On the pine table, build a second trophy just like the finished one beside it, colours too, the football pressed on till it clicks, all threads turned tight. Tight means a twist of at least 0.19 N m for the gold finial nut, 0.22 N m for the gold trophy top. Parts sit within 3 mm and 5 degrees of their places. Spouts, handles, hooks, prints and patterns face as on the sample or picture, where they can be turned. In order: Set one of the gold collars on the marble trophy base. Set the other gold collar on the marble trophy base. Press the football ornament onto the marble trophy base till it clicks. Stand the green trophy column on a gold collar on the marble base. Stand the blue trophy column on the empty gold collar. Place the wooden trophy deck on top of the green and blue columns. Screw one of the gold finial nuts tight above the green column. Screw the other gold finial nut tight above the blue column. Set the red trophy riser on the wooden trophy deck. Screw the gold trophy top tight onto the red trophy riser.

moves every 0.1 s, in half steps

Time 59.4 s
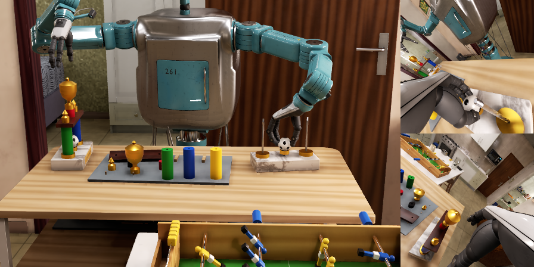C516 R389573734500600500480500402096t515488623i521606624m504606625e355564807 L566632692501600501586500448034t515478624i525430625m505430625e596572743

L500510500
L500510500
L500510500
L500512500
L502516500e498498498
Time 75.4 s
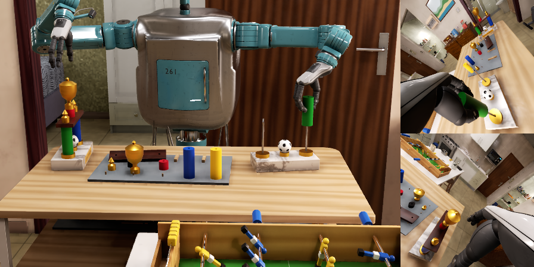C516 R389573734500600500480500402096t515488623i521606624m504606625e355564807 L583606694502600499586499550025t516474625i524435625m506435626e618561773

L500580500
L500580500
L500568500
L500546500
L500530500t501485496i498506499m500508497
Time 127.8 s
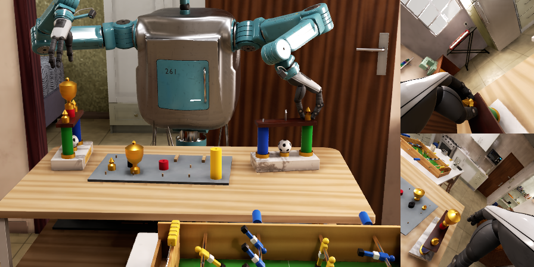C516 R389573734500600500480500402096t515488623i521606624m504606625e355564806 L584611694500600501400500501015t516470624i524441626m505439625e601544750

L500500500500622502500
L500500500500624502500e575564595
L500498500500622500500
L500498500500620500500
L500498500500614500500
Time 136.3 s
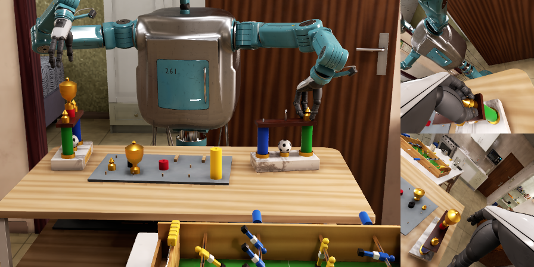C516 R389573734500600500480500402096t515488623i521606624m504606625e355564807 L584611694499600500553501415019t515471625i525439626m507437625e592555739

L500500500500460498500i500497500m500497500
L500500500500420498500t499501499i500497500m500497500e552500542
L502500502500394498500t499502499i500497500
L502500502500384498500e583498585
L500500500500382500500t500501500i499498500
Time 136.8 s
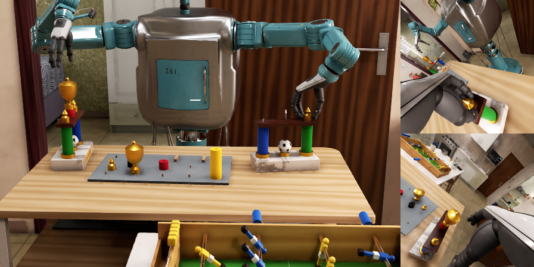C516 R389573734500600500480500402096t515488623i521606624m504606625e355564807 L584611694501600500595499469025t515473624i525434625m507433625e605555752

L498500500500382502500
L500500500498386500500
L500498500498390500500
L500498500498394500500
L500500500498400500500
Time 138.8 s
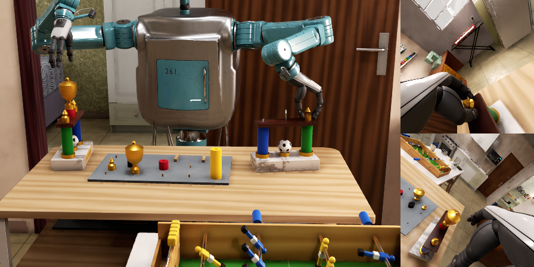C516 R389573734500600500480500402096t515488623i521606624m504606625e355564807 L584611694500600500403500477020t514472624i524437626m507437626e600553747

L500500500500526500500i500506500m500501500e513494514
L500500500500566500500t501494499i499503499m500503499
L500500498500598500500t502483496i499505497m499506497
L498500498500614500500t502477493i498509496m499511495
L500500500500616500500t501476492i498510496m499512494e563522585
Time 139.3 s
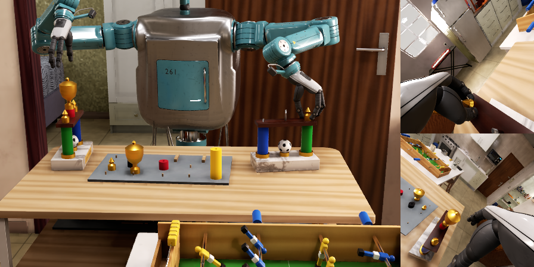C516 R389573734500600500480500402096t515488623i521606624m504606625e355564806 L584611694500600500408500538016t516470624i524440625m506439625e609554757

L500500500500616502500
L500500502500616502500t500477492i498511497m500512495
L500500502500614500500i498511496
L500500502498608500500t499477492
L502500500498584502500
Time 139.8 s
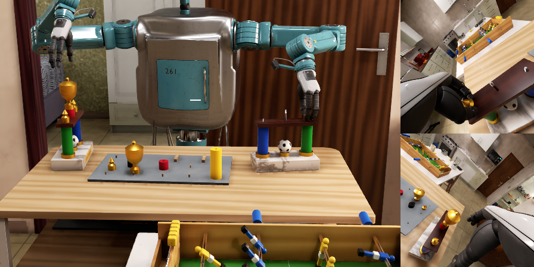C516 R389573734500600500480500402096t515488623i521606624m504606625e355564807 L584611694501600501484499599015t517470624i523440625m507439625e620562779

L502498500498556502500
L502498500500528500500
L502498500500510500500
Lt496477491i499511496
hold
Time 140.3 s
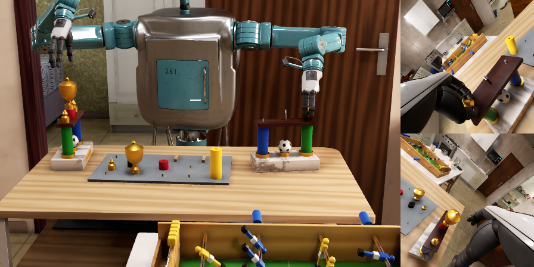C516 R389573734500600500480500402096t515488623i521606624m504606625e355564807 L584611694501600500511500599015t518470624i523440625m507440625e621564782

hold
L500500500500506500500t496470487i497514494m499515492
L500500500500516500500t496468486i497515494m498516492
L502498500500528502500m498516492
L502498500500540502500
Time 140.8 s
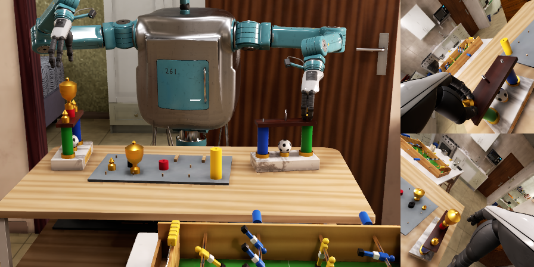C516 R389573734500600500480500402096t515488623i521606624m504606625e355564807 L584611694500600500521500598014t518469624i524441625m505440625e621564783

L502500500500546500500
L502500500500550500500
L502498500500550500500
L502498500500550500500
L504498497500548500500t495469486
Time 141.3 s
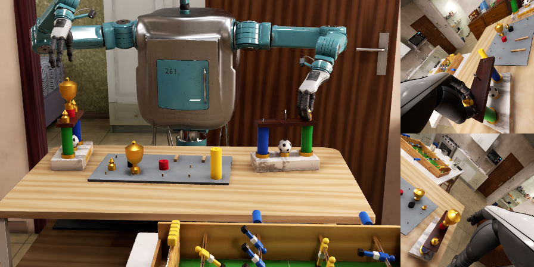C516 R389573734500600500480500402096t515488623i521606624m504606625e355564807 L584611694500600500560500580013t519468624i525441625m504440625e620563780

L502500498500550500500
L502500498500550500500
L502498498500550500500t492470486m501517491
L502498498500550500500e486482462
L500498500500550500500
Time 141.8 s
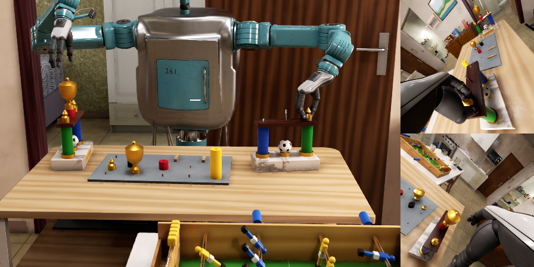C516 R389573734500600500480500402096t515488623i521606624m504606625e355564807 L584611694500600500588500548013t519468624i525441625m505439625e618560773

L500498500502550500500
L500500500502550500500
L498500500502550500500t491470486i497512495e477484456
L498498502500550498500
L500498500500544498500
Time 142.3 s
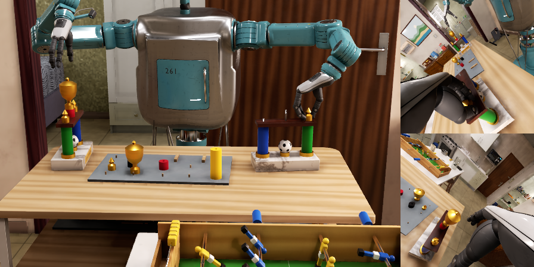C516 R389573734500600500480500402096t515488623i521606624m504606625e355564807 L584611694500600500600500506012t518468624i524443624m506438625e612557762

L498498500502532500500
L498498500502522500500t490470486i498510496m500517491
L500498500500518500500i498508497m499520490
L497498495500516500500i500498501
L495498495500516498500t496473488i499503499m499520490
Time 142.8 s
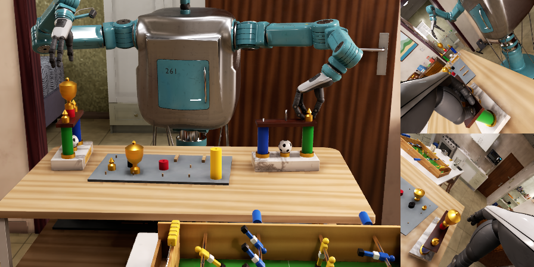C516 R389573734500600500480500402096t515488623i521606624m504606625e355564807 L585611695500600501599501485007t512466623i522452621m503438626e609556756

L498500500500500500500m502521489
hold
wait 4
L500500500
hold
hold
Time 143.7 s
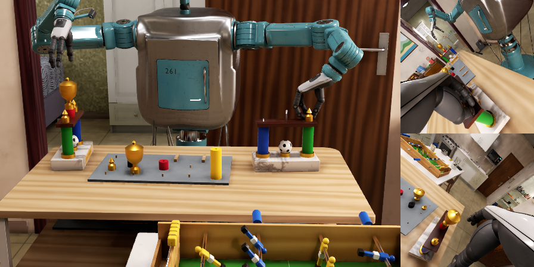C516 R389573734500600500480500402096t515488623i521606624m504606625e355564807 L585611695499600501599501485004t511466623i521455620m505438625e609556757

hold
Lt499474489
Lt499485495m500512495
Lt500499500m500501500
Lt500501500i500499500m500499500
Lt500501500i500498501m500499500
Lt499501499i500497500m500499499
Lt499502499i500497500m500498499
Lt501507500i501487502m500494499
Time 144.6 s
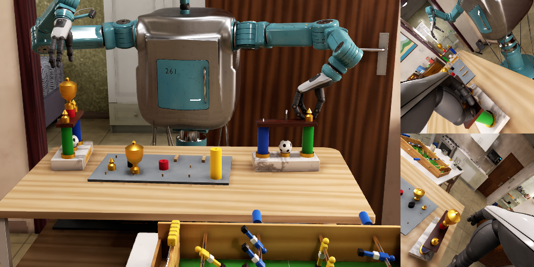C516 R389573734500600500480500402096t515488623i521606624m504606625e355564807 L585611695499600501599501485010t511469623i521452620m505435625e609556757

Lt503508501i502484504m501494500
Lt503505501i502485504m501498500
Lt503501501i502491503
Li501495502
hold
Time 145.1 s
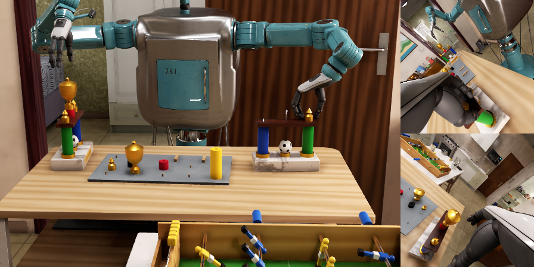C516 R389573734500600500480500402096t515488623i521606624m504606625e355564807 L585611695500600501599501485028t515475624i524433625m506431625e609556757

Li500498500
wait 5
L498502500
hold
hold
hold
L499498486500482500500
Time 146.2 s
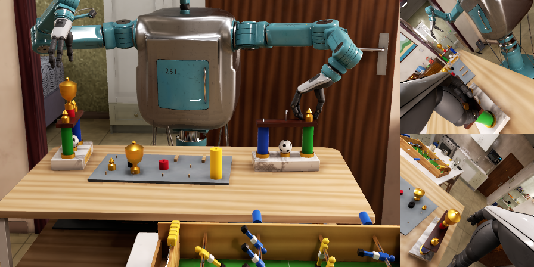C516 R389573734500600500480500402096t515488623i521606624m504606625e355564807 L584612695500600501599501485028t515475624i524432625m506431625e609556757

L499496474498460498500t501493499i500503500m500503500
L499498478498424498500t500499500i500501500m500501500
L500498492500396498500t500494499i500503499m500503499
L498498500500390500500t500501500i500500501m501500500
L498498500498396500500i500499501
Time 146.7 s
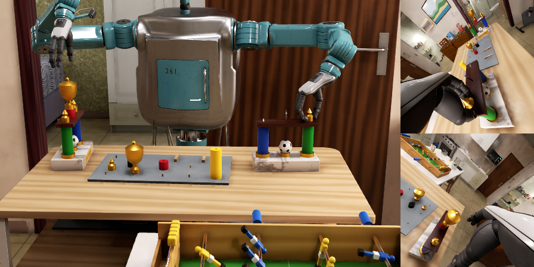C516 R389573734500600500480500402096t515488623i521606624m504606625e355564807 L585611691501600501585498552022t515471624i524434625m506434624e617559770

L498498498496412503500t500501501i500503501m500503501
L498498498498434502500t500502501i500506500
L498500500500460502500i500507499m500505500
L500500500500482500500i500507500m500505500
L500500500500494500500i500506500m500505500
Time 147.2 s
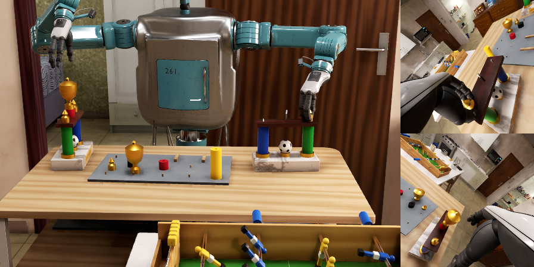C516 R389573734500600500480500402096t515488623i521606624m504606625e355564807 L584611691500600500549500587020t515474625i524440626m507438625e620562779

Li500500499m500503500
Lt501488497i499504498m500503498
L502502502500502500500t502478494i498509496m499507496
L502500500500512500500t503469488i497515494m499513493
L500500500500524500500
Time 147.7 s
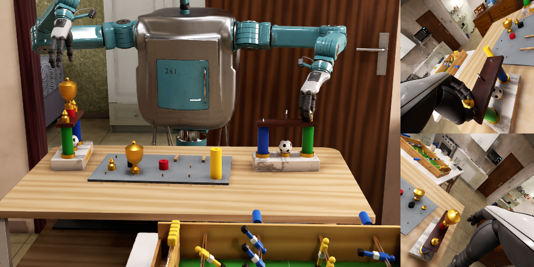C516 R389573734500600500480500402096t515488623i521606624m504606625e355564807 L584611691500600500551500586016t516471624i524441625m506440625e620562779

L500500500500536500500t502469487i497517493m499515492
L500500500500544500500t501468486i497518492m499515492
L500500500500548500500
L500500498500548500500t498469487
L500500498500550500500t496470487i495517493e486484464
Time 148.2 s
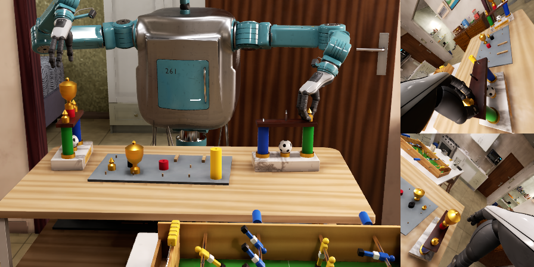C516 R389573734500600500480500402096t515488623i521606624m504606625e355564807 L584611691500600500579500561013t521469624i526442625m505441624e618561773

L500498500500550500500
L498498500500550500500
L498500502500546500500
L498498502502536500500t493470487i496519492m501512494
L499498504502526498500
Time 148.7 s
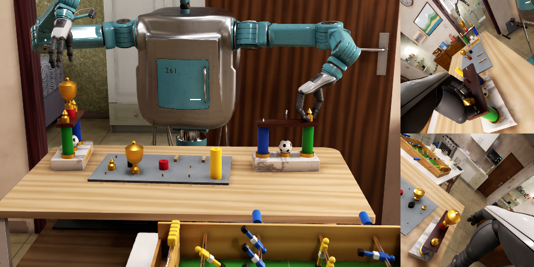C516 R389573734500600500480500402096t515488623i521606624m504606625e355564807 L584611691499600500597501526012t523468623i525440626m504444624e613558764

L497498505502520498500t490470487i495520492m501510495e490490484
L500498502500494500500
Lt488470487
hold
Lt488470487i496522491
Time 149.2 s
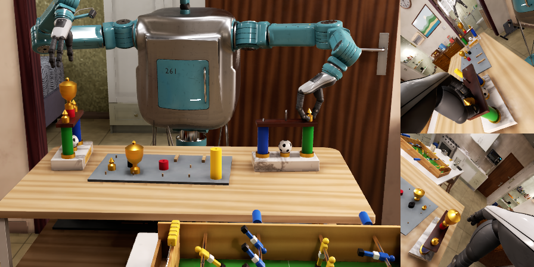C516 R389573734500600500480500402096t515488623i521606624m504606625e355564807 L584611691499600499597501525013t522469624i524439626m505443624e613557764

L500500500502502500500
Lt495480493i498515495m500507496
Lt498495499i500504499m500502499
Lt501500500i501500500m500499500
Lt501501500i500499500m500498500
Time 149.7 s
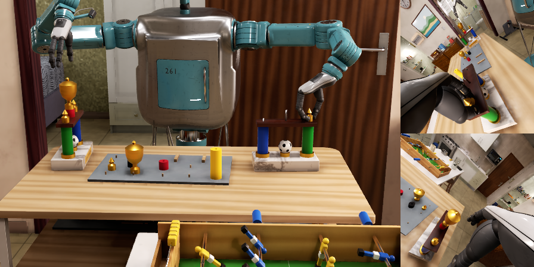C516 R389573734500600500480500402096t515488623i521606624m504606625e355564807 L584611691499600500597501525016t522470624i524437626m504443624e613557763

Lt500501500i499498500m500497500
Lt500502499i499498499m500497500
Lt498505499i499493499m501492500
Lt495505500i500494499m501490501
Lt494503501i500497500m502493501
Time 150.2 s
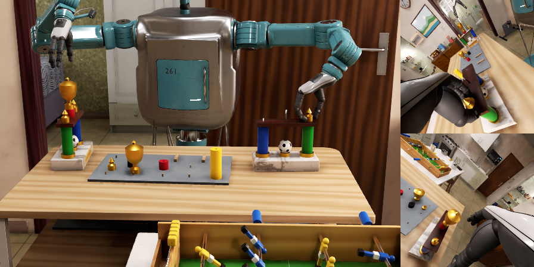C516 R389573734500600500480500402096t515488623i521606624m504606625e355564807 L584611691499600500597501525029t519475624i523430625m505433625e613557763

Lt495500501i500501500m501498501
L500494500t497503500i500497500m501495500
L500478500
L498458500t499503500m500497500
L494438499t500503500i500497500m500497500
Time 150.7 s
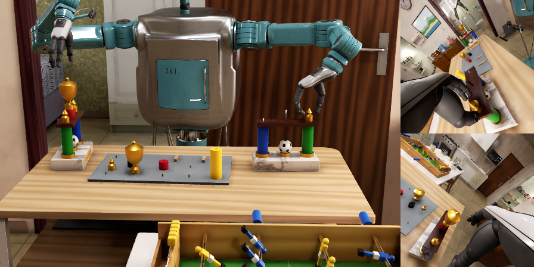C516 R389573734500600500480500402096t515488623i521606624m504606625e355564807 L584605691499600500597501525036t515479624i523428625m506427625e613556763

L477430499
L436440497500498500500
L399458496500496500500
L377478497500492500500
L369490497500490500500
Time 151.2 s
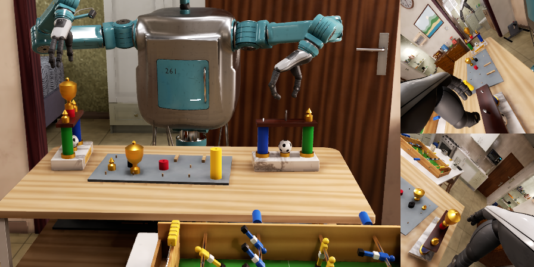C516 R389573734500600500480500402096t515488623i521606624m504606625e355564807 L562593690500600500596500529040t515480624i523426625m506425625e611553760

L364500495500488500500
L364506495500486502500e465478460
L366510495500486502500e458474456
L367512497500486500500e449472451
L366518495500486500500e440476447
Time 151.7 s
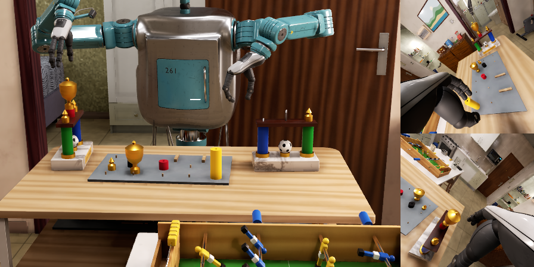C516 R389573734500600500480500402096t515488623i521606624m504606625e355564807 L527595688500600501592499540040t515480624i523426625m506425625e600547749

L366520495498486502500e429476445
L367524497498486502500e419478445
L369524497500486500500e405476446
L368528493500486500500e394476450
L368530493498486500500
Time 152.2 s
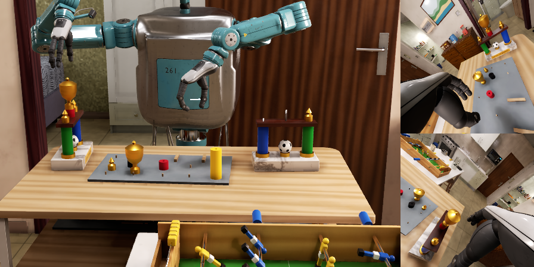C516 R389573734500600500480500402096t515488623i521606624m504606625e355564807 L492602687500600501586499551040t515480624i523426625m506425625e577540734

L370532494498484500500
L372536494500484500500
L372540494500486500500e371512480
L372542494498486500500e369518490
L374546493498486500500e369530500
